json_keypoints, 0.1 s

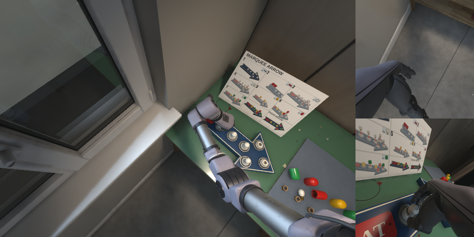R 440 -321 889, 0 0 -100, -41 -91 0, 34, tips 13 23 124, 23 72 125, 5 72 125, -12 42 60, -27 38 54. L -167 256 660, -79 -9 -61, -61 -3 79, 96, tips 15 12 123, 26 -105 124, 5 -106 125, -16 -106 122, -40 -102 103. Base. Camera 214 -15 1733, 35 -10 -93, -27 -96 0
{"right": {"points": [440.4, -321.0, 1008.6, 451.5, -296.7, 888.5, 429.0, -346.0, 888.7], "thumb": [12.5, 22.6, 123.5], "index": [22.7, 72.2, 125.2], "middle": [5.0, 71.6, 124.6], "ring": [-11.6, 41.7, 59.6], "little": [-27.3, 38.2, 54.4]}, "left": {"points": [-72.7, 267.5, 732.7, -202.6, 254.2, 705.8, -132.2, 258.2, 613.7], "thumb": [15.0, 12.1, 123.1], "index": [25.9, -105.5, 124.4], "middle": [5.0, -106.2, 125.3], "ring": [-16.1, -106.4, 121.7], "little": [-39.7, -102.0, 103.2]}, "base": [0.0, 0.0, 0.000]}

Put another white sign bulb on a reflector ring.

{"right": {"points": [439.9, -320.7, 1008.4, 447.2, -295.2, 888.3, 432.1, -347.1, 888.5], "thumb": [14.6, 22.4, 124.5], "index": [22.4, 71.9, 125.2], "middle": [5.0, 71.2, 125.6], "ring": [-11.6, 40.7, 64.5], "little": [-27.0, 37.7, 58.3]}, "left": {"points": [-72.9, 267.1, 732.6, -202.8, 254.3, 705.9, -132.5, 258.1, 613.8], "thumb": [15.0, 12.0, 123.1], "index": [25.9, -105.4, 124.4]}, "base": [-0.2, 0.0, 0.000]}
